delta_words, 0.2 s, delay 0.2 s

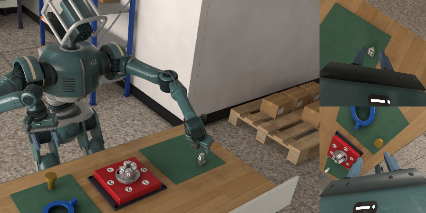R -326 860 1196, 22 98 3, -98 22 -3, 62. L 286 980 1430, 32 82 46, 82 0 -57, 40. Base. Camera 1071, 5 48 87, 100 -10 0

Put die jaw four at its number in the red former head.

R right 3 down 15 away 1 tipnear 1 ccw 3 tipleft 2 L left 2 down 17 away 1 tipaway 0 close 8 B500500500
